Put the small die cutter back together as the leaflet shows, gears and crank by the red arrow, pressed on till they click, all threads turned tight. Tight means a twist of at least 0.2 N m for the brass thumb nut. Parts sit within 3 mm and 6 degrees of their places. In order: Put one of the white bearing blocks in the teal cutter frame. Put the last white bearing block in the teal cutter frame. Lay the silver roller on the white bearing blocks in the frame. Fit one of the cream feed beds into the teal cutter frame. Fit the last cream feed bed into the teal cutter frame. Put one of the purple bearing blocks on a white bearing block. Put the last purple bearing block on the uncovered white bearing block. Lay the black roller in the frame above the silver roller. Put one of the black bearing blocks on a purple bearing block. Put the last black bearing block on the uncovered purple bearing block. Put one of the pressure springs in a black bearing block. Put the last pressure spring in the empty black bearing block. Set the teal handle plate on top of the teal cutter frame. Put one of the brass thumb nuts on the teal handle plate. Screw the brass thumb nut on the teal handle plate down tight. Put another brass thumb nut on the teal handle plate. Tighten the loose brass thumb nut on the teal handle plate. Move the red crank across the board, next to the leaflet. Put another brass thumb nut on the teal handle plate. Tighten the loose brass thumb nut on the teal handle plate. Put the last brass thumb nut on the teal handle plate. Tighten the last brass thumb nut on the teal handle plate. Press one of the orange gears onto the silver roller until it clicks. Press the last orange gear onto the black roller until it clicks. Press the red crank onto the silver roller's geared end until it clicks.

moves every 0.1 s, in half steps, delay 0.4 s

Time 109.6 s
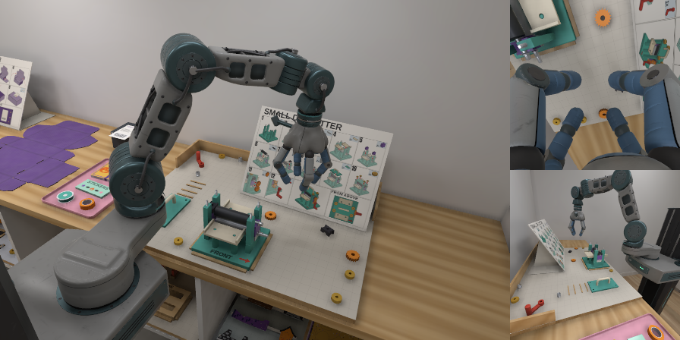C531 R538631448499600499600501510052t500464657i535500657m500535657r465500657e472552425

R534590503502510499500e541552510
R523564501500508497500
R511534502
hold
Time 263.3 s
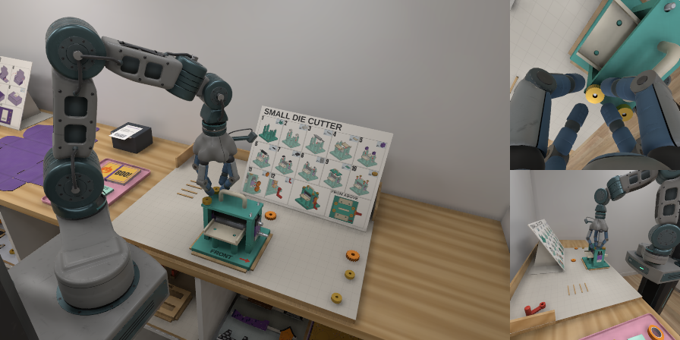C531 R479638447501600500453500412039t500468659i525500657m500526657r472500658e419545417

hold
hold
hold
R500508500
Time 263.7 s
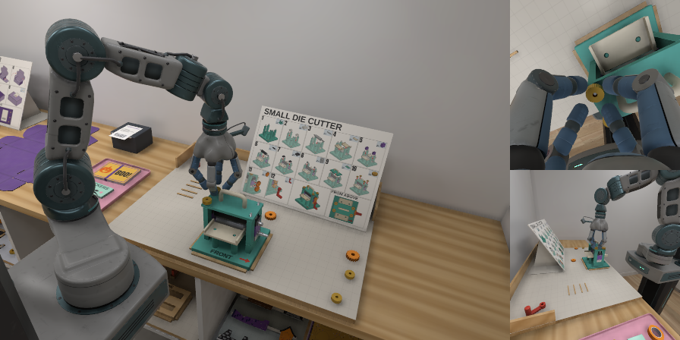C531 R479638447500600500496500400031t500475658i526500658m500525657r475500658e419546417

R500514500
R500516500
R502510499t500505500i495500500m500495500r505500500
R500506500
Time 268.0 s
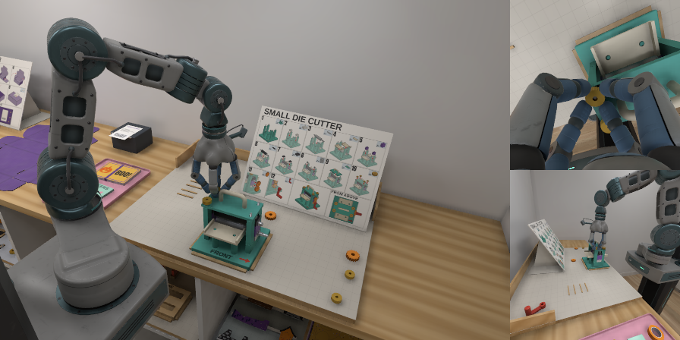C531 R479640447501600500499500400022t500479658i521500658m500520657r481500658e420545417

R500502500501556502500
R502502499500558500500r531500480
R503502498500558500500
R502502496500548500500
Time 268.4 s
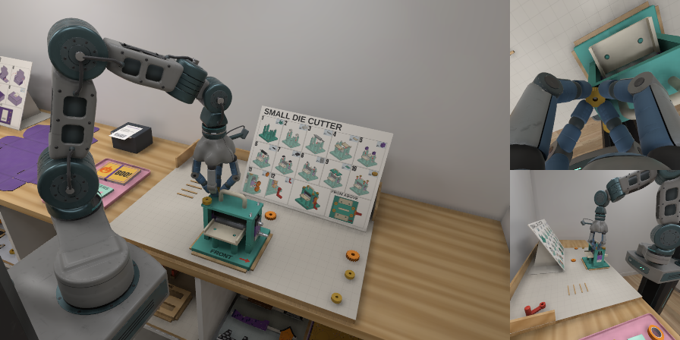C531 R479640447501600500489500401017t500482656i519500656m500518656r483500657e420545417

hold
hold
hold
Rt500511495i484500492m500485492r516500491
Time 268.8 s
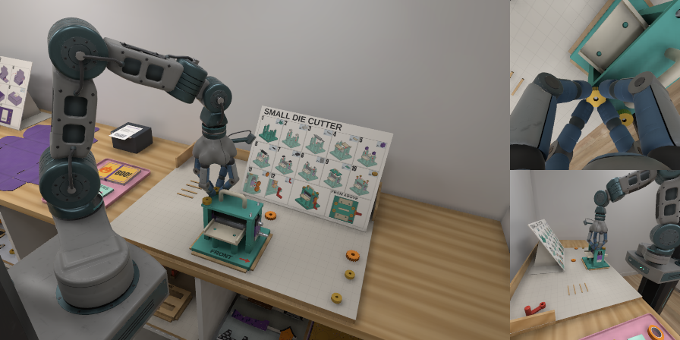C531 R479640448501600500453500412017t500482656i520500656m500518656r484500657e420545418

Rt500501500i501500500m500501500r501500500
R502502499500506500500t500498500i502500500m500502500r498500500
Rt500496500i504500500m500504500r497500500
Rr498500499
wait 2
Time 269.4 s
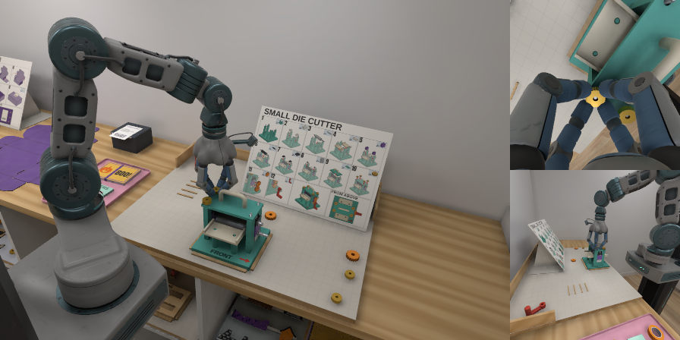C531 R479640447501600500445500416019t500481657i520500656m500518656r482500657e420545418

Ri503500501
R500490500t500501500m500502501
R500470500i503500501m500503501
R496464518500490500500i500500501m500500501r499500500
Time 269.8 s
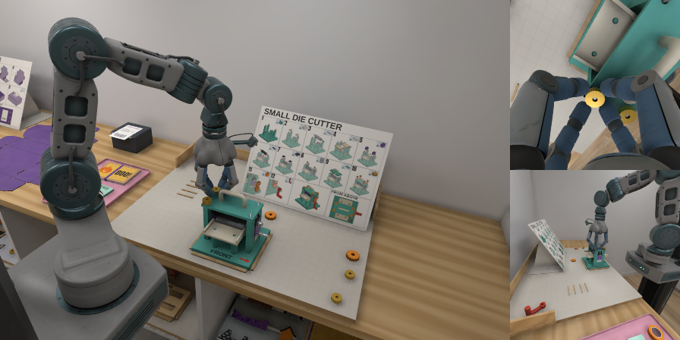C531 R479640447501600500443500418025t500477657i522500656m500521656r479500657e420545418

R484478550501474502500t500499500i498500500m500500501r497500500
R474502585501458502500i499500500m500501500e506514525
R468524607500446500500m500501500r497500500
R463538617500440500500r499500501
R464544622500438500500r499500501
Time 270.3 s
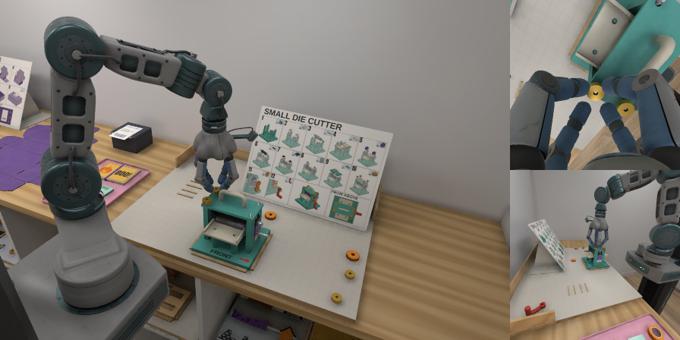C531 R479636448501600500445500416026t500478657i525500657m500523657r479500657e419545417

R464546622500438500500
R463544620502438499500
R464544622503440500500t500499501m500501501
R466544620503440500500
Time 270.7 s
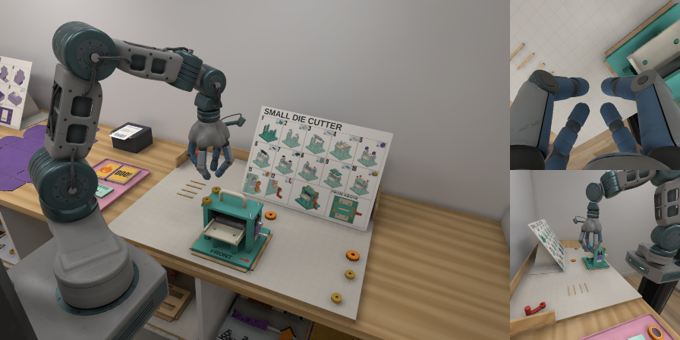C531 R473639469500600500478500402028t500477657i524500657m500523657r476500657e422548425

R464544622503438500500
R464544622503438500500e511562581
R464544619503440500500
R465542616503442500500
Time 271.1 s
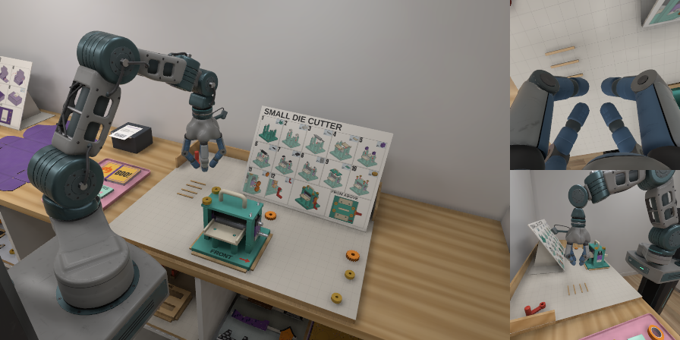C531 R465648494500600499522499402028t500476657i524500657m500523657r476500658e426555440

R472536601503448500500
R480528576503462500500
R490516544503478500500
R497506520503490500500
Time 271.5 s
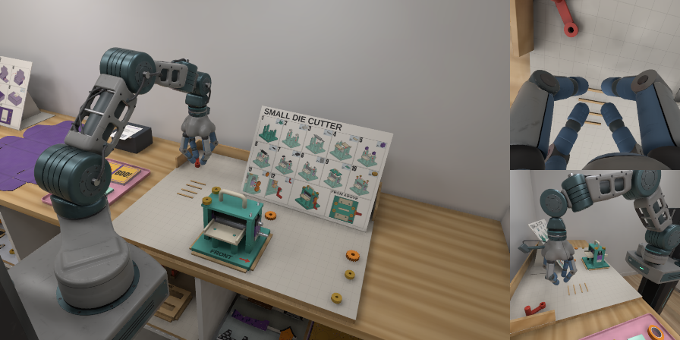C531 R457657519500600499562499421030t500476658i524500657m500524658r476500658e429568458

hold
hold
hold
hold
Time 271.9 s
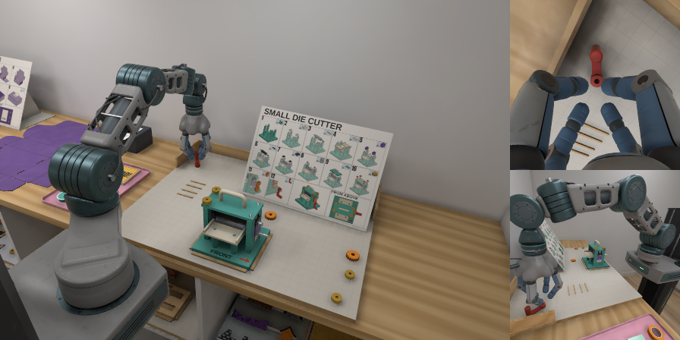C531 R452663535500600499581499442030t500476658i524500657m500524658r476500658e431579470

hold
R502516499
R503532500
R503538500
R503530500
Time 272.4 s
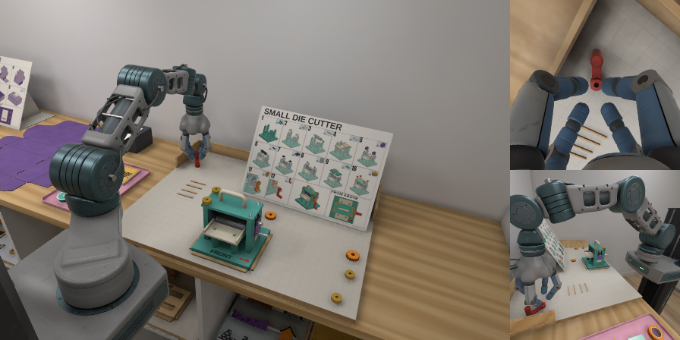C531 R452663536500600500582500443030t500476658i524500657m500524658r476500658e431579470

R502524499
R500520500
R500512500
hold
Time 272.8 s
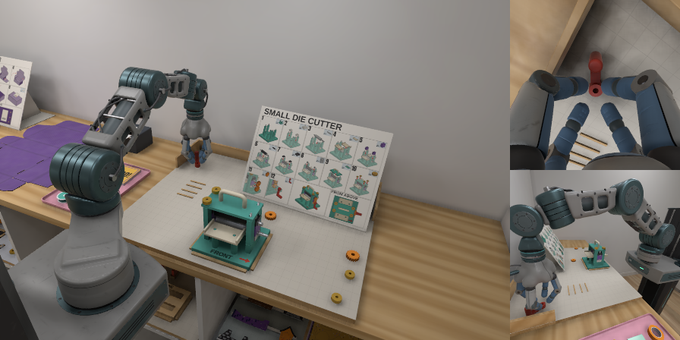C531 R453669536500600500582500443030t500476658i524500657m500524658r476500658e432581471

hold
Rt500506500i496500501m500494500r505500500
hold
Rt500506500i496500501m500494500r505500500
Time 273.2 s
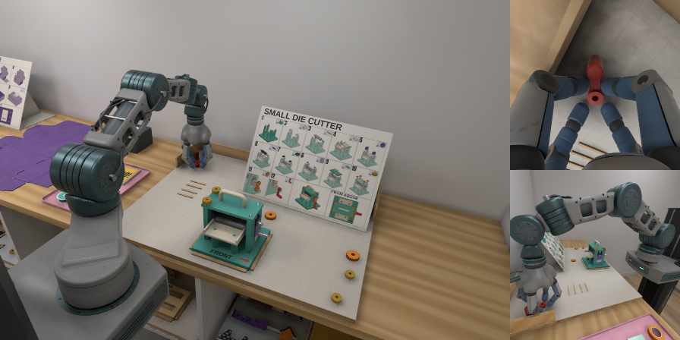C531 R453673536500600500582500443030t500476658i524500657m500524658r476500658e432583471

Rt500506500i494500500m500494500r505500500
Rt500502500i494500500m500494500r505500500
Rt500501499i499500499m500499499r505500500
Rt500507497i492500496m500492496r506500497
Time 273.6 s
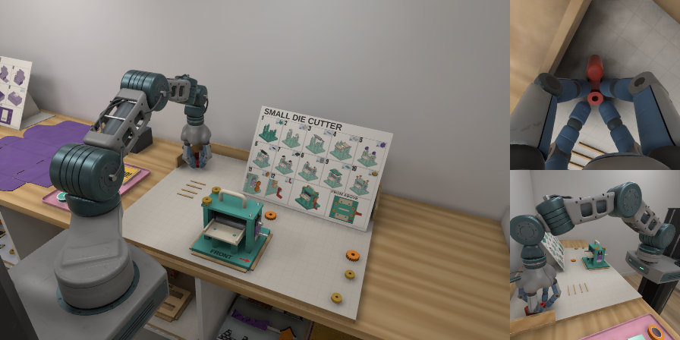C531 R453673536500600500582500443020t500481658i521500658m500520658r480500658e432583471

Rt500515492i481500489m500481489r517500490
Rt500521489i471500483m500471482r526500483
Rt500521488i469500481m500468480r528500482
R500498500
R500490500r526500483
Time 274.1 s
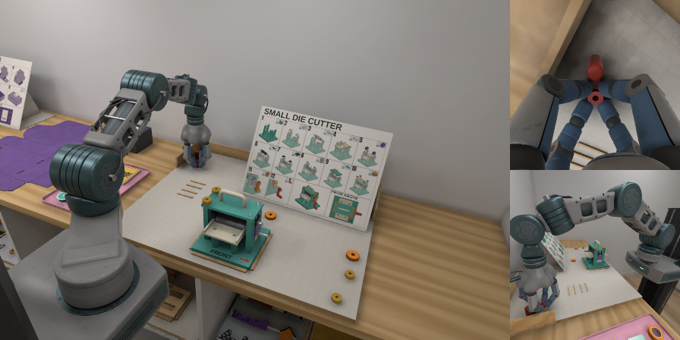C531 R453673536500600500582500443017t500482658i519500658m500518658r483500658e432583471

R500476500
R500456500
R500442500
R500446500
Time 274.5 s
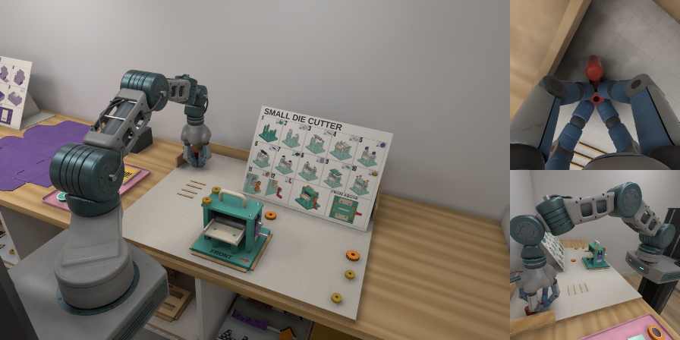C531 R453673536500600500582500443013t500485657i518500658m500517658r485500656e432583471

R500458500
R502478499
R502492499
hold
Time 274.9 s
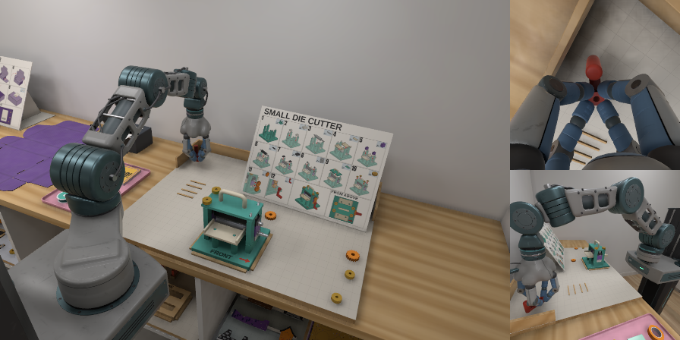C531 R453665536500600500582500443013t500485657i518500658m500517658r485500656e432579470

hold
hold
R495486486t500519489i469501480m501468479
R490472473i469501480m501468479
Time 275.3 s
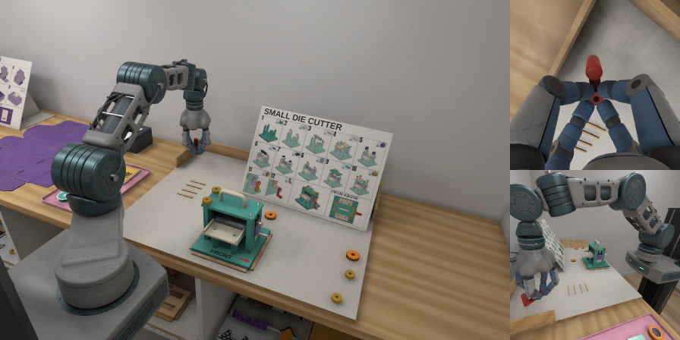C531 R453659536500600500582500443013t500485657i518500658m500517658r485500656e432577469

R482450454i469501480m501468479r525501483
R476438439i469501480m501468479r525501483e462442444
R472428429i469501480m501468479r525501483
R471424425i469501481m502469480r525501484
R473426428i469501481m502469480r525501484
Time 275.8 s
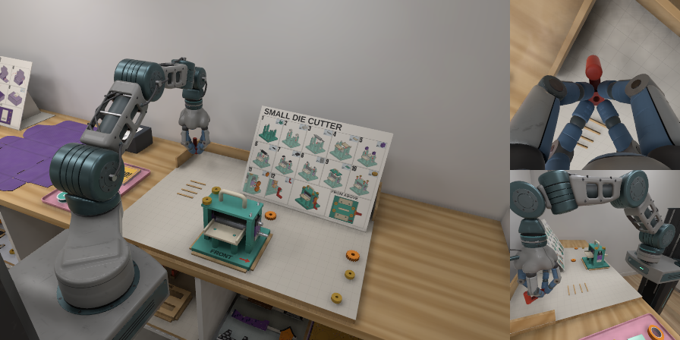C531 R452656533500600500582500443013t500485657i518500658m500517658r485500656e431574466

R475434434i469501480m502468479r525501484
R480448448i469501480m502468479r525501484
R487464465i469501480m502468479r525501484
R494482482i469501480m502468479r525501484
